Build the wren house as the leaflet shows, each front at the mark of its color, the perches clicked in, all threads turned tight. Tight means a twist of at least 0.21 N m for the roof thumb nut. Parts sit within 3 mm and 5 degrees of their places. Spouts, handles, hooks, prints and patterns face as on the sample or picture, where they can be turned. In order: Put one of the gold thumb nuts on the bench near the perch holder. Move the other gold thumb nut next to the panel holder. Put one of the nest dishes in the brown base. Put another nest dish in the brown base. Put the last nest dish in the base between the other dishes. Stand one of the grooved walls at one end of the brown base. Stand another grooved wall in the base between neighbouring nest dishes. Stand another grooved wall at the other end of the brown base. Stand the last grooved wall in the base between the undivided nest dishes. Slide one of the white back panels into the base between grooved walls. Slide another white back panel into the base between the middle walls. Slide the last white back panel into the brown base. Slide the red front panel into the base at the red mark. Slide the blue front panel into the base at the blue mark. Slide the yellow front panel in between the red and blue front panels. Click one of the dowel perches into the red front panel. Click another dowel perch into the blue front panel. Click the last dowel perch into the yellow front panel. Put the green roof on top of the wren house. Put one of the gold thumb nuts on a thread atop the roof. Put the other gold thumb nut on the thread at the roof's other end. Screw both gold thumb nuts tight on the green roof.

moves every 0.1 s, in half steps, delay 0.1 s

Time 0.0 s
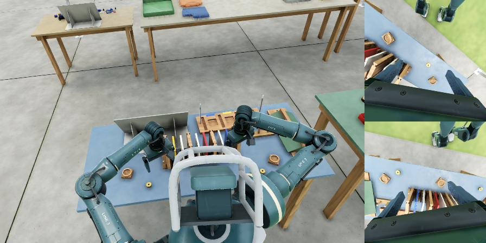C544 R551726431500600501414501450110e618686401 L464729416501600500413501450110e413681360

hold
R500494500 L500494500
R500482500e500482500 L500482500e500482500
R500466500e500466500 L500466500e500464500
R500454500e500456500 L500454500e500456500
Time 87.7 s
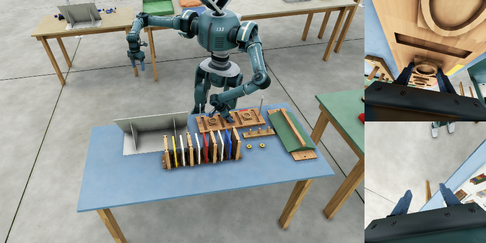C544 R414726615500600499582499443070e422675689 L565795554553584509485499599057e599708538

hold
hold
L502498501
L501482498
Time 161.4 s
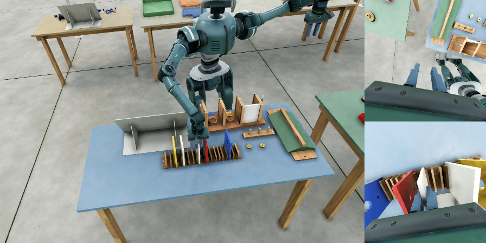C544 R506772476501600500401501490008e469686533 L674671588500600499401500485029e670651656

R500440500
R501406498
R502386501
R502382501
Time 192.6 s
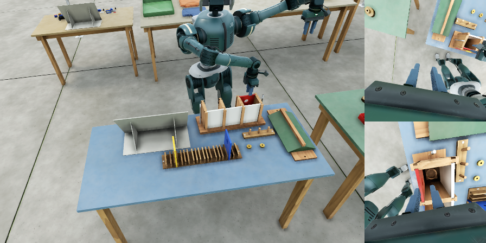C544 R591750561501600500529500404026e520670541 L673671597500600499401500485029e669651664

R444500403500446500500
R443502402499446502500
R443500402499446502500
R443500402499444502500
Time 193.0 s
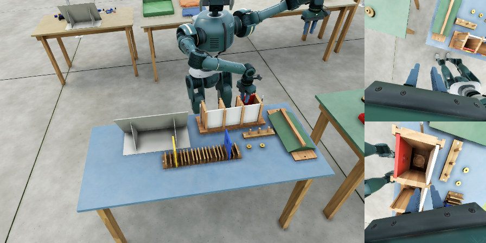C544 R578749539501600500564499424026e505672538 L673671597500600499401500485029e669651664

R444500403500444500500
R444500400500444500500
R444500400499444502500e466504499
R444500403499444502500
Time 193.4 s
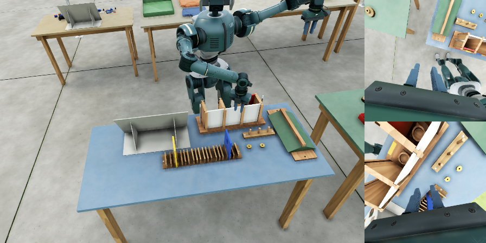C544 R566749517501600501590499456026e496674537 L673671597500600499401500485029e669651664

R444500400499444502500
R443502402500444500500
R451516414500452500500
R463542436497464500500
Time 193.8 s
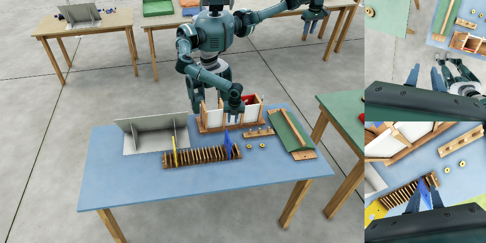C544 R555749498501600501600499492026e493676536 L673671597500600499401500485029e669651664

R478568459497476500500
R493588483500488500500
R500584497
R502562501
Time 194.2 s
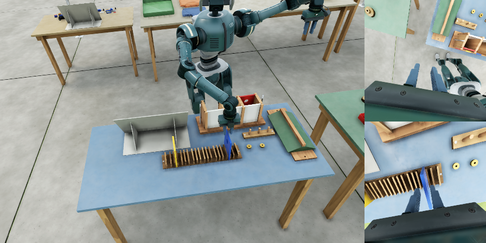C544 R549766488501600501599499511026e498688537 L673671597500600499401500485029e669651664

R500534500
R500516500
R500506500
hold
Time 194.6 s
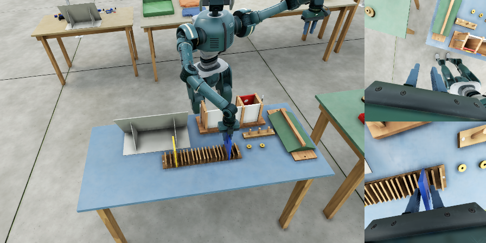C544 R549773488501600500599499510026e499691537 L673671597500600499401500485029e669651664

hold
hold
R500500500500500500474
hold
hold
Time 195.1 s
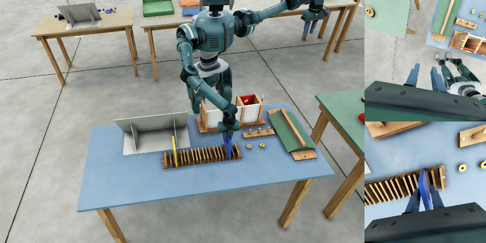C544 R549773488501600500599499510018e499691537 L673671597500600499401500485029e669651664

hold
hold
hold
R502490501
R502472501
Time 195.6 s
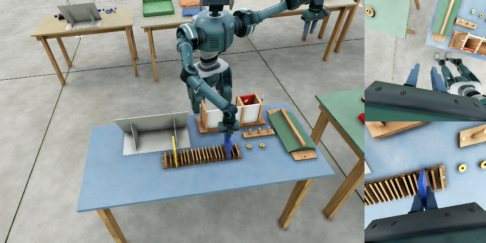C544 R549773488501600500599499511009e499691537 L673671597500600499401500485029e669651664

R500442500
R499412502
R498398506
R497402516e473438500
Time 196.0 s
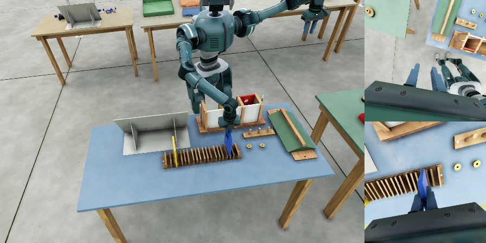C544 R549758489501600500599499511009e494681536 L673671596500600499401500485029e669651664

R495416530500510500500e466444502
R493428542500528500500
R489444555500542500500
R489454567502550501500
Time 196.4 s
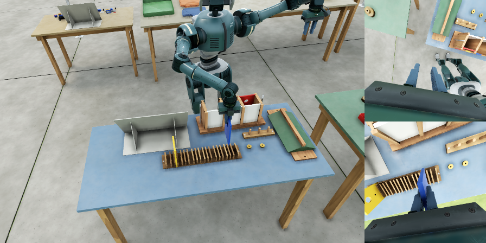C544 R548740496501600500600499497009e485671538 L673672597500600499401500485029e669651664

R488466577503550500500
R487472582501550498500
R485474583500552500500
R487474582502552501500e466474515
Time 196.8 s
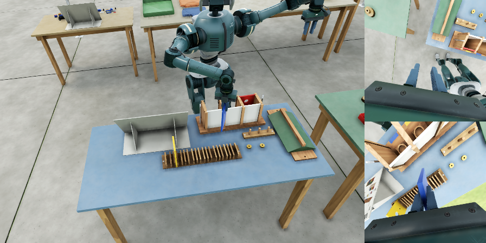C544 R545733511501600500593499464009e477667540 L673671596500600499401500485029e669651664

R487474584503552500500
R487472584501552498500
R485472583500552500500
R487474582502552501500
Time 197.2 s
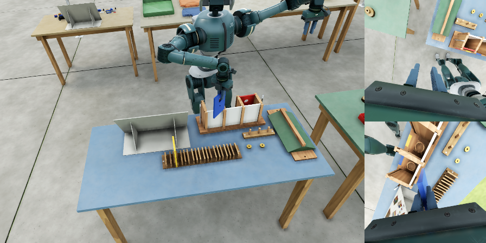C544 R542726532501600499569499428009e467661544 L673671597500600499401500485029e669651664

R488474583503552500500e482478514
R488472583501550498500e484474515
R488478580500550500500
R486490573502552501500
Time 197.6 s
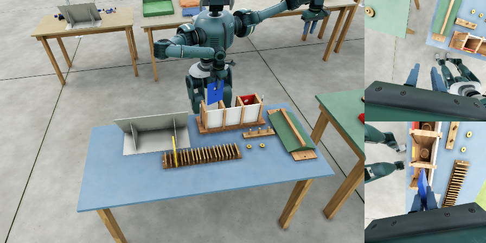C544 R539721550502600499537499407009e464656547 L673671597500600499401500485029e669651664

R490510557502542501500
R495534536501520498500
R498546517501506498500
R500540506
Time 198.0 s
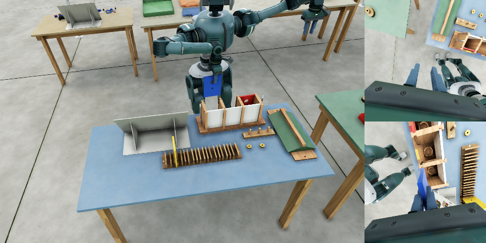C544 R537725561501600500514500401009e465657546 L673671597500600499401500485029e669651664

R500526500
R500514500
hold
hold
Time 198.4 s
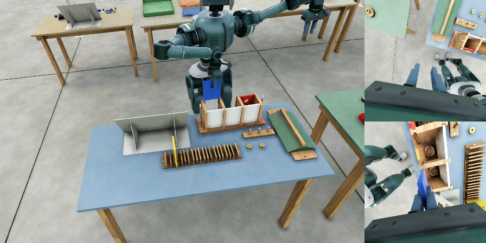C544 R537730561501600500513500401009e465659545 L673671597500600499401500485029e669651664

R500500500
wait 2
R500502500
R498506499500500503500
R498510499
R500510497e501498498
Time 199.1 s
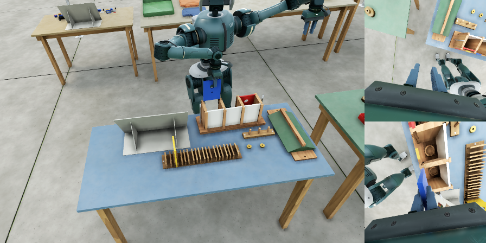C544 R537731561500600500513500401009e466660545 L673671597500600499401500485029e669651664

R501510498e501498498
R500508500e501502498
R499510502e501502498
R500510500
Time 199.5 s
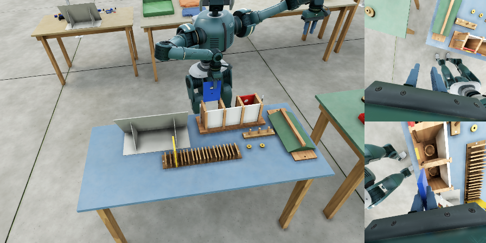C544 R537734561500600500513500401009e466660545 L673671597500600499401500485029e669651664

R500510500
R500510500
R500508500
R500504500
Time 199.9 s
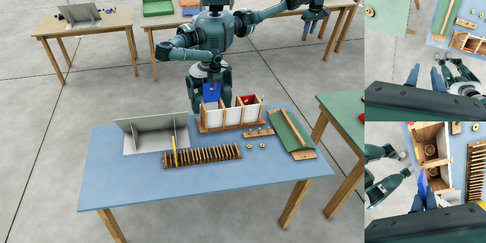C544 R537736561500600500513500401009e467661544 L673671597500600499401500485029e669651664

hold
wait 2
R500516500
R500536500
R500560500
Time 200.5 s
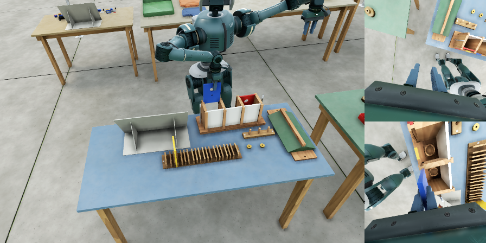C544 R537738561500600500513500401009e468663543 L673671597500600499401500485029e669651664

R500576500
R500584500e519536485
R500582500e520534486
R500578500
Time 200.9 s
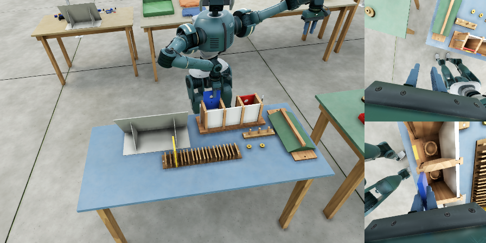C544 R537755561500600500513500401009e473671540 L673671596500600499401500485029e669651664

R500568500
R500550500
R499532502e501530498
R499516502e494524500
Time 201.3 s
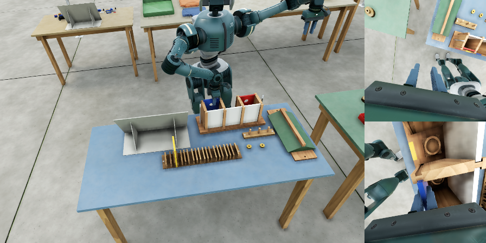C544 R537769561500600500513500401009e475679539 L673671596500600499401500485029e669651664

R500506500e493514502
Re494506500
hold
hold
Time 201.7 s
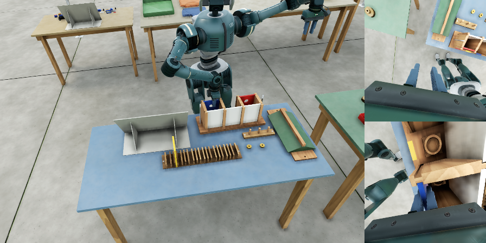C544 R537770561500600500513500401009e474681539 L673671597500600499401500485029e669651664

R501502498500500500513
hold
hold
hold
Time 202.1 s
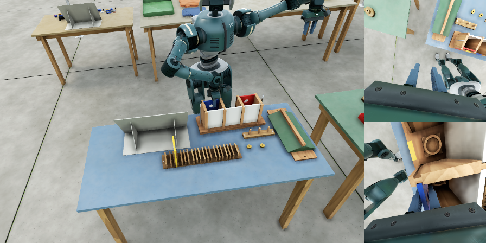C544 R537770560500600500513500401022e474681539 L673671597500600499401500485029e669651664

R499488502
R499470502
R498444499
R497414495
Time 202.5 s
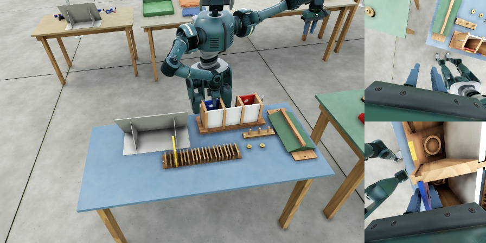C544 R537766561500600500513500401022e472677540 L673671597500600499401500485029e669651664

R486410480500508500504
R467424455500524500500
R450444432500538500500
R439456415500546500500e428488543
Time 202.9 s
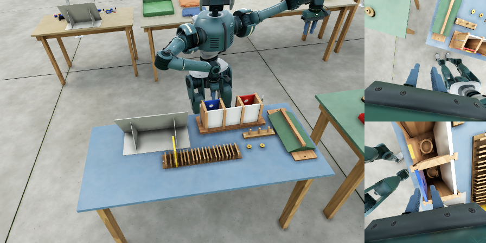C544 R532748554501600500501500400026e458671546 L673671597500600499401500485029e669651664

R436466409502548501500
R435468408502546501500
R432468405499548502500
R433466407499548502500
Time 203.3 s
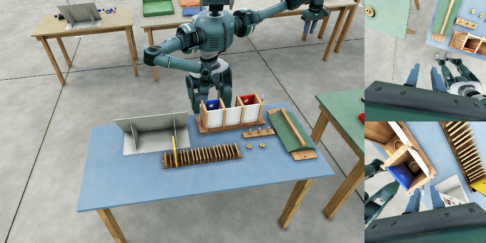C544 R518740534501600501466501406026e446671554 L673671597500600499401500485029e669651665

R433466407499548502500
R433466407499548502500
R433466407499548502500e495494506
R435466408499548502500e504488498
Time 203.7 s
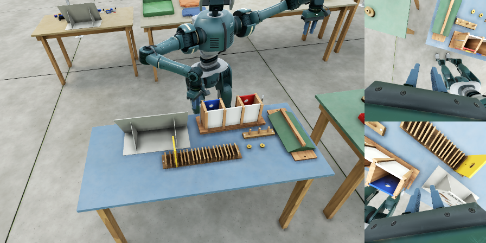C544 R503732514501600501434501425026e442671557 L673671597500600499401500485029e669651665

R435466408499548502500e514484491
R433468407499548502500
R433468407499548502500
R434468405499548502500
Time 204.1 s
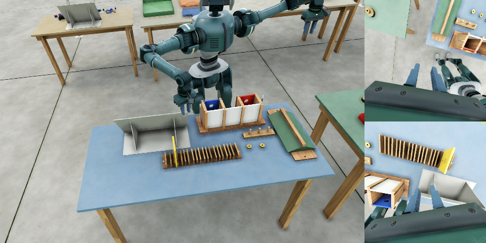C544 R488725493501600500411501454026e447668554 L673671597500600499401500485029e669651664

R439474412499546502500
R447490421499544502500
R459526440499532502500
R480570469499514502500
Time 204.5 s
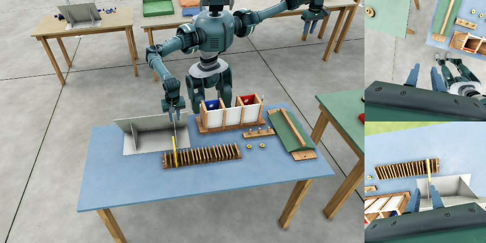C544 R475721475502600500401502486026e457668547 L673671597500600499401500485029e669651664

R491602486
R498616496
R501622498
R503618500
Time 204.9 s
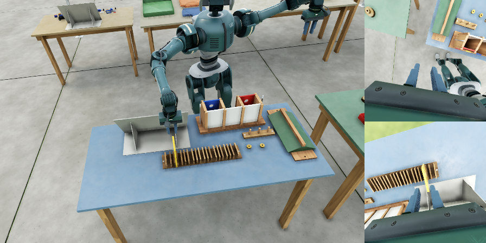C544 R473743473501600500401501490026e460678545 L673671597500600499401500485029e669651664

R502610501
R500602500
R500580500
R500554500
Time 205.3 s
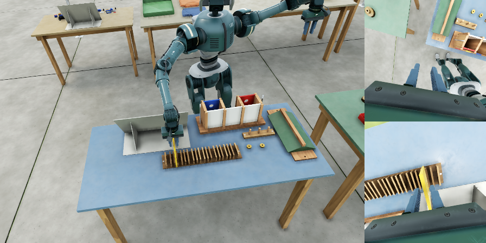C544 R473767472501600500401501490026e465689543 L673671597500600499401500485029e669651664

R500530500
R500514500
R501504498
R500502500
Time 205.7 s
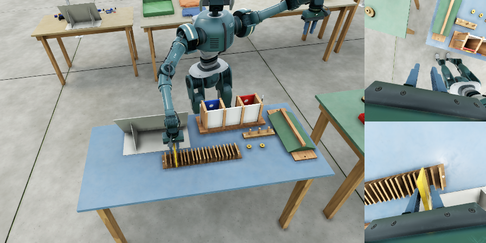C544 R473773472501600500401501490026e467691542 L673671597500600499401500485029e669651664

hold
hold
hold
R500500500500500500474
hold
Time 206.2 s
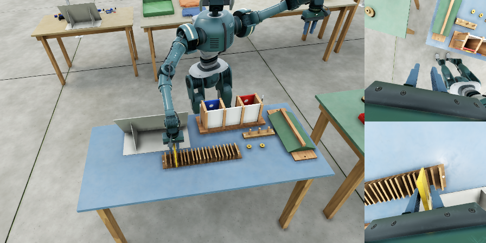C544 R473773472501600500401501490022e467691542 L673671597500600499401500485029e669651664

hold
hold
hold
hold
R500488500
